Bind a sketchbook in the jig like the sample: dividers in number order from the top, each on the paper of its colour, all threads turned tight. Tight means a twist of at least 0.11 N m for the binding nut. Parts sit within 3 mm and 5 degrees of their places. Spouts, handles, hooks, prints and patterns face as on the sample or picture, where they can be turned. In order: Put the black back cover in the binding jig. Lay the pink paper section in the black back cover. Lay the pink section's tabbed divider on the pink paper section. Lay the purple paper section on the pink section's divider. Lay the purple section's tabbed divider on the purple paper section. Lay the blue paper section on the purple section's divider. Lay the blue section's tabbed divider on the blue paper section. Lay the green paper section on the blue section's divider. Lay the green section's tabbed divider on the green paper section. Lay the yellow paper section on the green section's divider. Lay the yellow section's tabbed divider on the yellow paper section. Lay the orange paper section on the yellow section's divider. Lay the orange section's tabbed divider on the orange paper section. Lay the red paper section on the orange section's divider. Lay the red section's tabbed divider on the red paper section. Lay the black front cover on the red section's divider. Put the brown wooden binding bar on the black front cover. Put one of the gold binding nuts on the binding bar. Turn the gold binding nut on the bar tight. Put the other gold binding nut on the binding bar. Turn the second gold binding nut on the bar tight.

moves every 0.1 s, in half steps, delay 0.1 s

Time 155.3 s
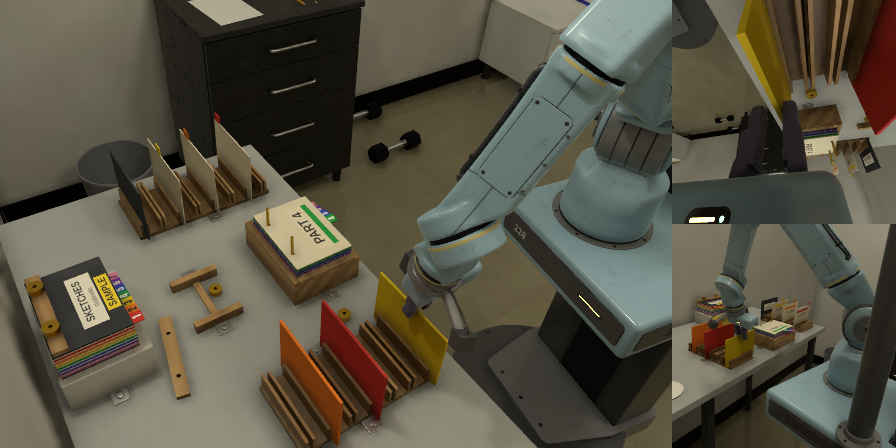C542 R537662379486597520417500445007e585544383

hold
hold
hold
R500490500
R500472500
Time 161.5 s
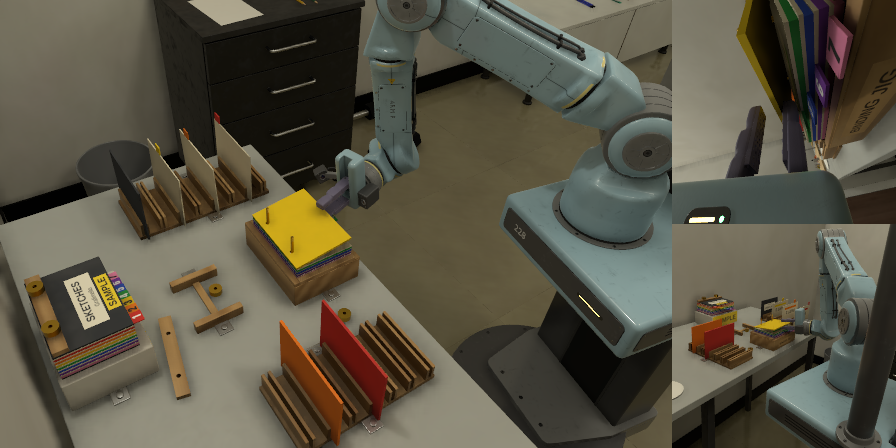C542 R504666433434512426509599508019e536579460

R510498506
R518496512
R528494520
R530486522502498500500
R522476520504492500500
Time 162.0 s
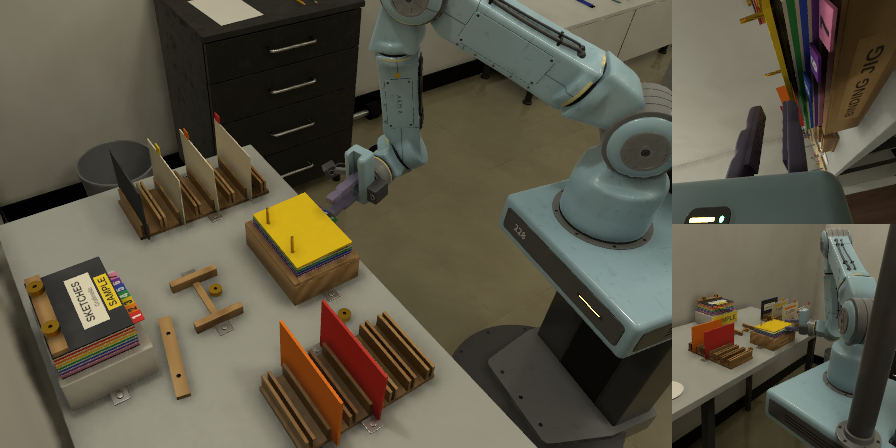C542 R510664437434512426509599508019e539577465

R508474512512480500500
R492478506522466500500
R480482500528454500500
R476486498530446500500
R476488500530442502500
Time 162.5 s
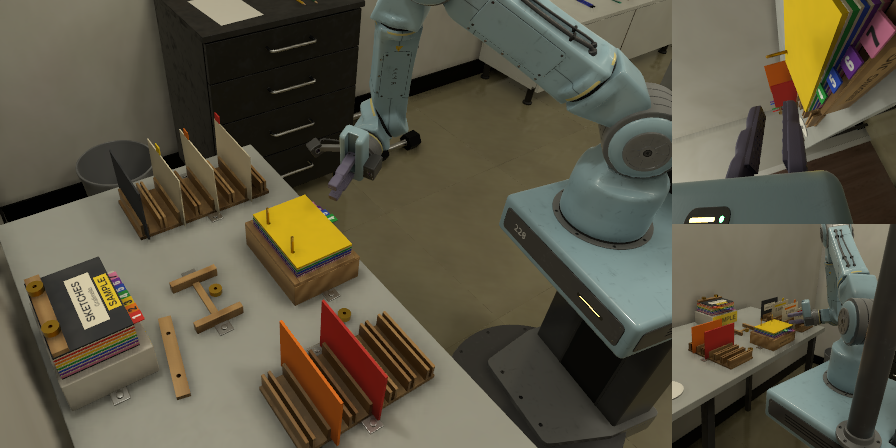C542 R507658439463529412502595531019e542568458

R476490502530442502500
R474492502530442504500
R474494504528442504500
R474494504526442504500
R474494506524440504500
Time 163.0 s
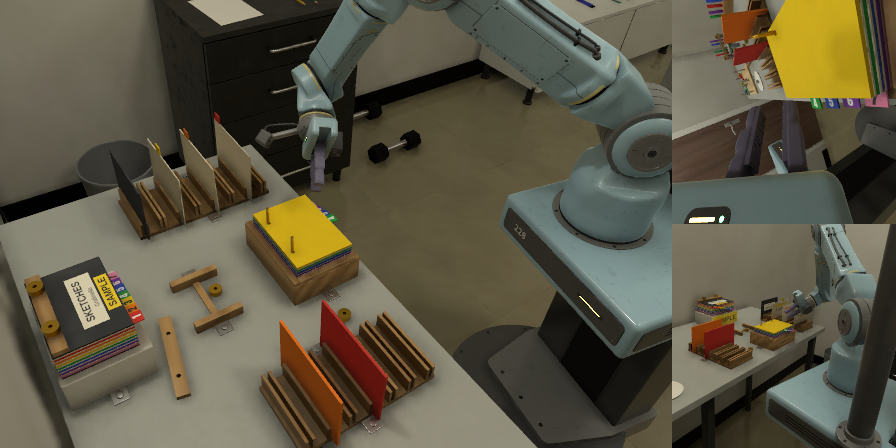C542 R501656439511554416476583550019e540568451

R472494508524438506500
R470494510522440508500
R470492510520440510500
R468494510520440510500
R464492512520440510500
